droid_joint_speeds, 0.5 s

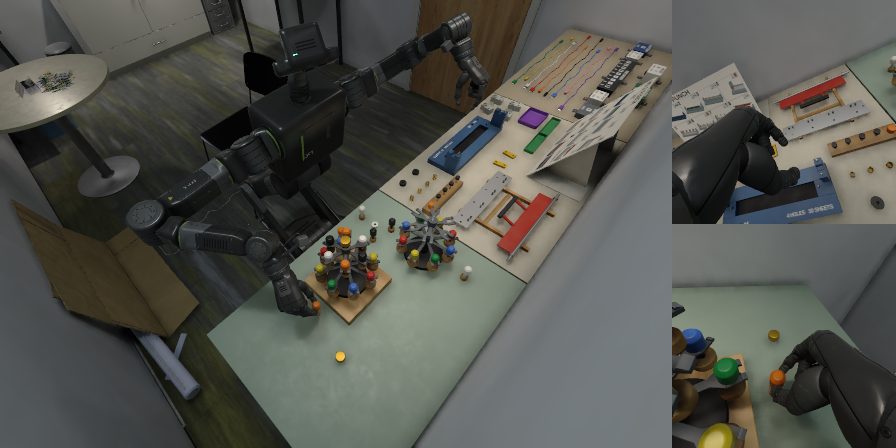R joints 125 91 -122 127 -128 57 -87, 461 -378 81, 26 34 -90, 79 -61 0, 8, tips 15 31 124, 16 64 125, 6 44 69, -10 40 61, -21 40 55. L joints 122 89 -75 115 94 -89 39, 398 402 279, 3 -20 -98, -99 -15 0, 19, tips 15 -23 125, 15 -71 126, 6 -43 74, -10 -41 66, -21 -39 60. Torso joints 202. Base. Camera 788 -553 913, -46 40 -80, 71 70 -6

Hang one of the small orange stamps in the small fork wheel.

[0.12, -0.49, 0.34, -0.36, 0.46, 0.28, -0.07, 1.00, 0.001, 0.007, -0.002, 0.000, -0.004, -0.002, 0.000, 0.000, -0.010, 0.000, 0.002, -0.008, -0.002, 0.002, -0.006, 0.00, 0.00, 0.00, 0.00, 0.00, 0.00, 0.00, 0.80, 0.000, 0.000, 0.000, 0.000, 0.000, 0.000, 0.000, 0.000, 0.000, 0.000, 0.000, 0.000, 0.000, 0.000, 0.000, 0.000, 0.000, 0.000, 0.000]
